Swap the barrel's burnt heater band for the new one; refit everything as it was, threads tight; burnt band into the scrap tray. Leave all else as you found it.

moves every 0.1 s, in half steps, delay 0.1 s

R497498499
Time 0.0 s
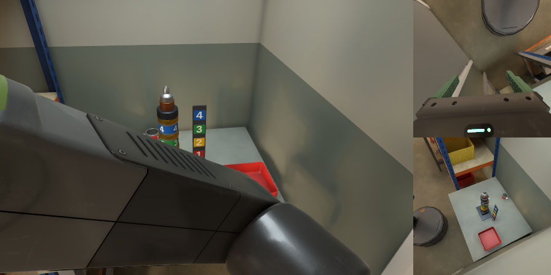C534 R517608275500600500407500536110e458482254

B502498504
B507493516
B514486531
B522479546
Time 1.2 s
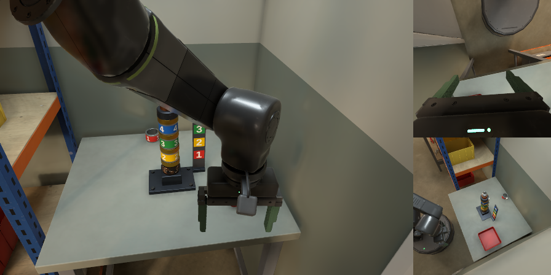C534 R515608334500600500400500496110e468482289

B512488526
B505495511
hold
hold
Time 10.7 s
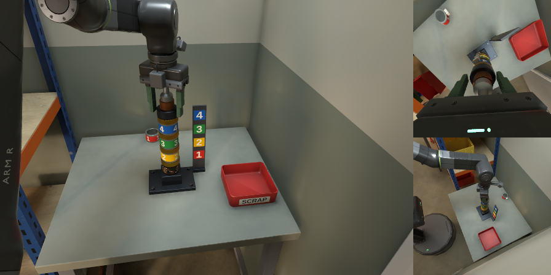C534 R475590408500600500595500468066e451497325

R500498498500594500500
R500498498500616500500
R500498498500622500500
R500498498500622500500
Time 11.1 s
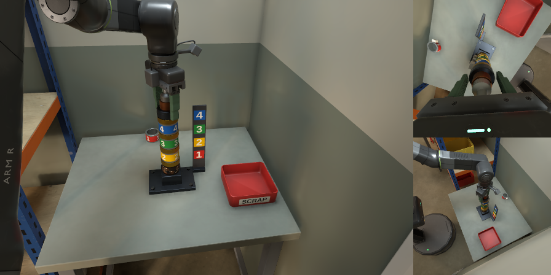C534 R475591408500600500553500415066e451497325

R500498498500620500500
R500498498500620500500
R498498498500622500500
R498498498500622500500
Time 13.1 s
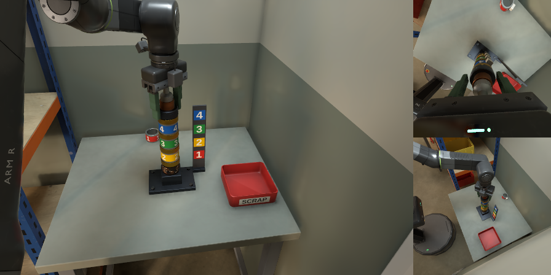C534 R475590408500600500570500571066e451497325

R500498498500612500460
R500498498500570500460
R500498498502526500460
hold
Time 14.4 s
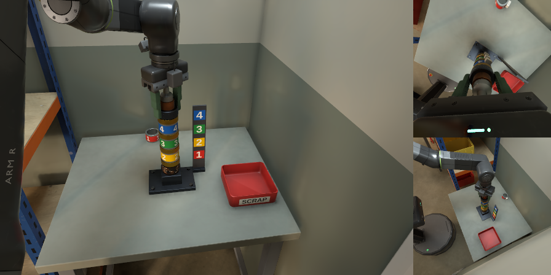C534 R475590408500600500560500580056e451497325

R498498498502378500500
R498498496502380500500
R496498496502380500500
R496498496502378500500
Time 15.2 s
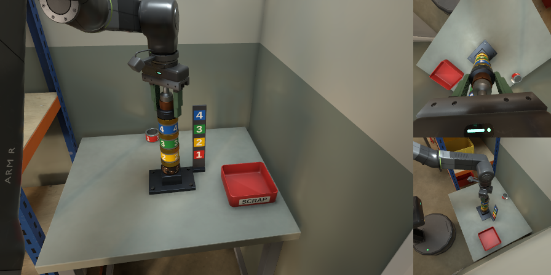C534 R475590408500600500408500540056e451497325

R498498496500378500500
R498498496500378500500
R498498496500380500500
R498498496500380500500
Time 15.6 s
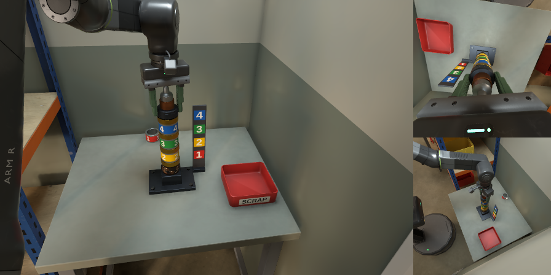C534 R475590408500600500412500453056e451497325

R498498496500378500500
R498498496500378500500
R498498496500378498500
R498498496500380498500
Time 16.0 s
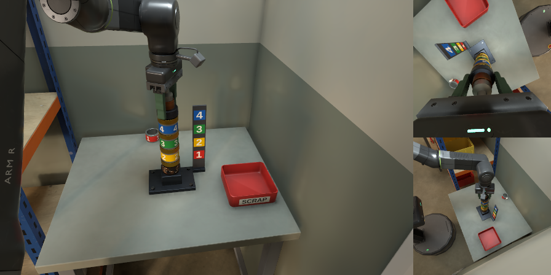C534 R475590408500600500481500402056e451497325

R498498496500380500500
R498498498500378500500
R498498498500378500500
R498498498500388500500
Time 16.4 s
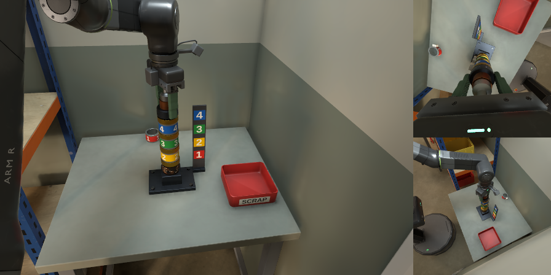C534 R475590408500600500565500424056e451497325

R498500498500428500500
hold
hold
hold
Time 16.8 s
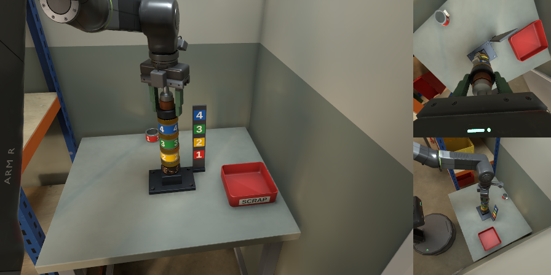C534 R475590408500600500595500469056e451497325

R498500498500500500511
hold
hold
hold
R500496496500528500500
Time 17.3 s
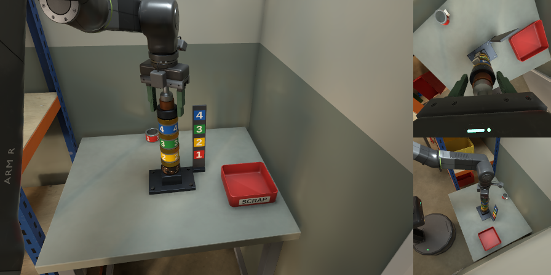C534 R475590408500600500595500469067e451497325

R500496496500574500500
R500498498500608500500
R500498498500620500500
R500498498500622500500
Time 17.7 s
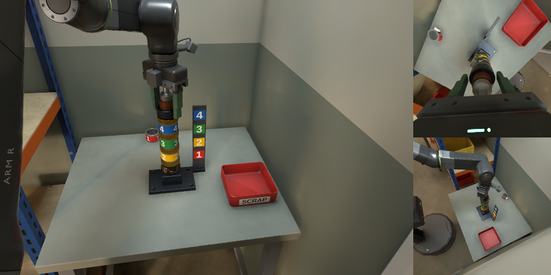C534 R475590408500600500571500429067e451497325

R500498498500622500500
R500498498500620500500
R498498498500620500500
R498498498500622500500
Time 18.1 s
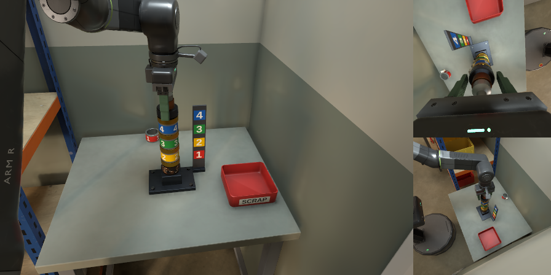C534 R475590408500600500489500401067e451497325

R498498498500622500500
R500500498500620500500
R500500498500620500500
R500498498500622500500
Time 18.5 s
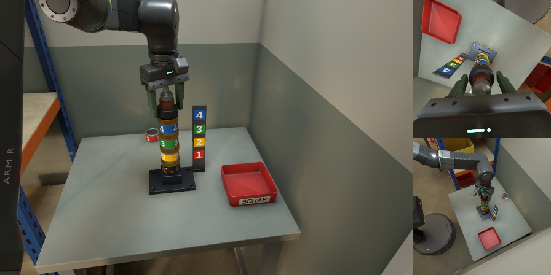C534 R475590408500600500415500447067e451497325

R498498498500622500500
R498498498500620502500
R500498498500620502500
R500498496500622500500
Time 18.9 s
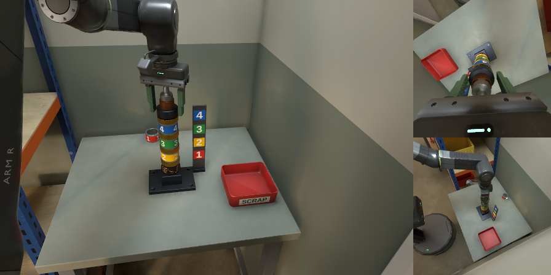C534 R475590408500600500406500533067e451497325

R500498496500622500500
R498498498500620500500
R500498498500620500500
R500498498500620500500
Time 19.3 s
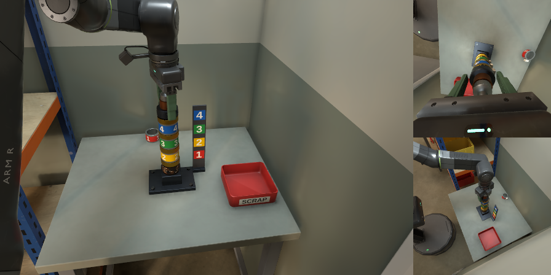C534 R475590408500600500467500594067e451497325

R500498498500622500500
R498498498500622500500
R498500498502620500500
R498498498502620500500
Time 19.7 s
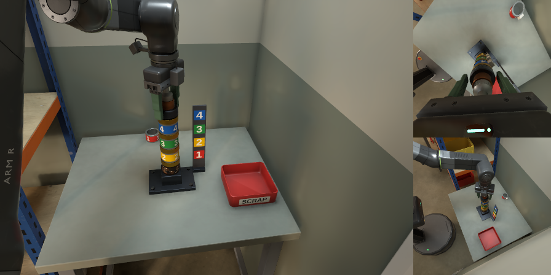C534 R475590408500600500553500585067e451497325

R500498498500622500500
R500498498500596502460
R500498498500546500460
R500498498500512500460
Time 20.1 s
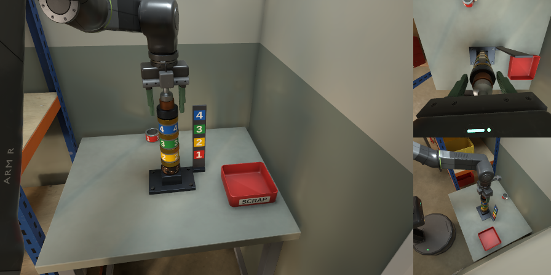C534 R475590408500600500598500518067e451497325

hold
R498498498500500500460
R498498498500498500490
R498498498500472500490
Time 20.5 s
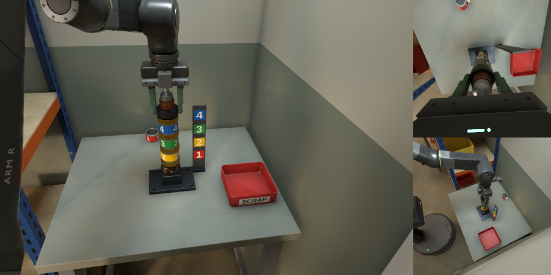C534 R475590408500600500599500513055e451497325

R498498498500426500490
R498498498500392500500
R498498498500380500500
R498498498500378500500
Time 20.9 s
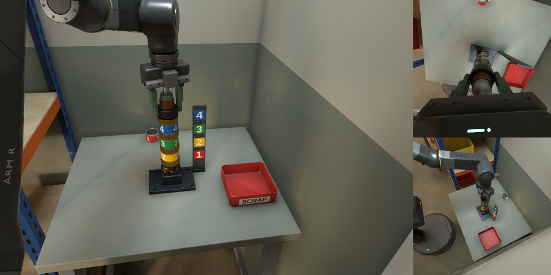C534 R475590408500600500583500556055e451497325

R498498498500378500500
R498498498500380500500
R498498496500380500500
R498498496500378500500
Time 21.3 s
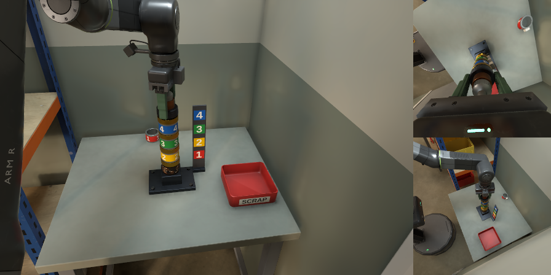C534 R475590408500600500507500600055e451497325

R498498496500378500500
R498498496500380500500
R498498496500380500500
R498498496500378500500
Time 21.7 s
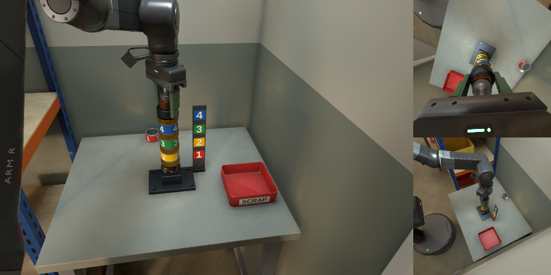C534 R475590408500600500427500568055e451497325

R498498496500378500500
R498500496500380500500
R498500496500380500500
R498500496500378500500
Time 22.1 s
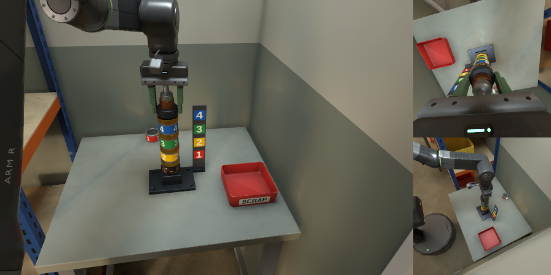C534 R475590408500600500401500485055e451497325

R498500496500378500500
R498500496500378500500
R498500496500380500500
R498500496500380500500
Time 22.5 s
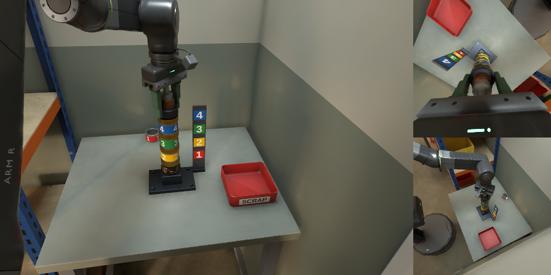C534 R475590408500600500450500413055e451497325

R498500496500378500500
R498500496500378500500
R498500496500378500500
R498500498500380500500
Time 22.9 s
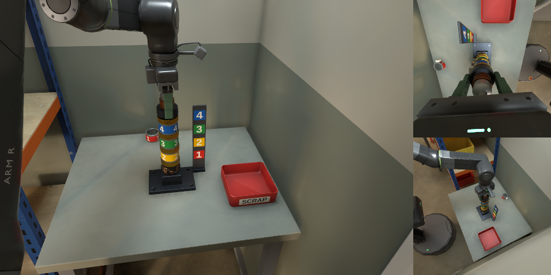C534 R475590408500600500536500407055e451497325

R498500498500380500500
R498500498500406500500
R498500498500452500500
hold
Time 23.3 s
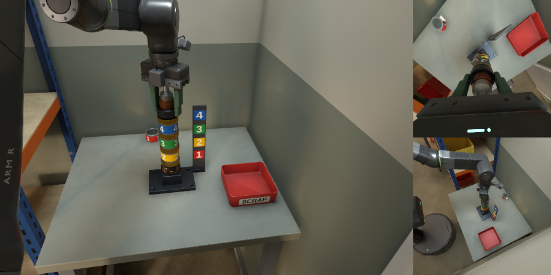C534 R475590408500600500593500463055e451497325

hold
R498500498500500500511
hold
hold
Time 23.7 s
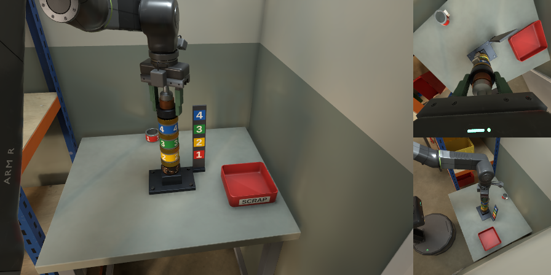C534 R475590408500600500595500469055e451497325

hold
R500496496502510500500
R500496496502550500500
R500498498500594500500
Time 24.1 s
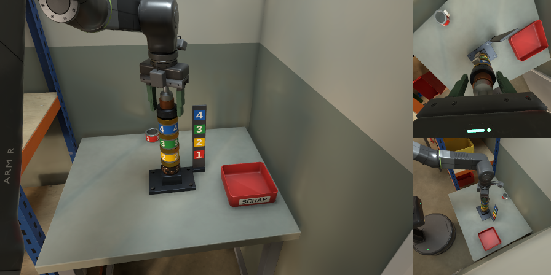C534 R475590408500600500594500467066e451497325

R500500498500616500500
R500500498500622500500
R498498498500622502500
R498498498500622502500
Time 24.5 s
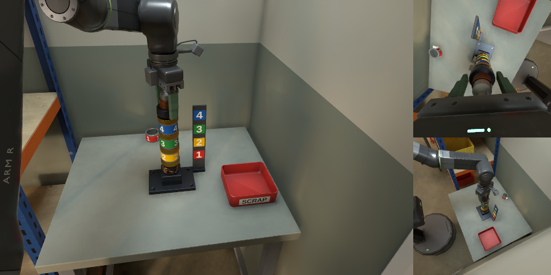C534 R475590408500600500543500410066e451497325

R500498498500620500500
R500498498500620500500
R500498498500622500500
R500498498500622500500
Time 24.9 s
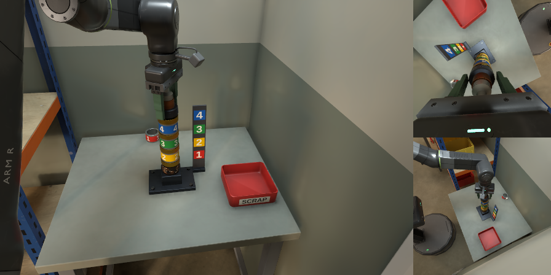C534 R475590408500600501457500410066e451497325

R498498498500620500500
R498498498500620502500
R500498496500622502500
R500498496500622500500
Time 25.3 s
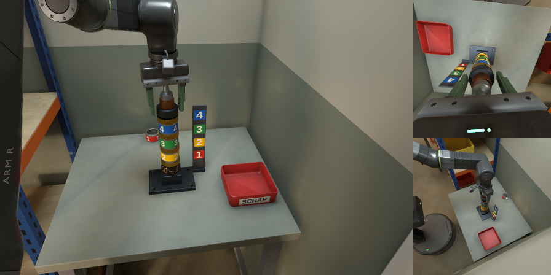C534 R475590408500600501403500477066e451497325

R500498498500620500500
R498498498500620500500
R500500498500622502500
R498498498500622502500
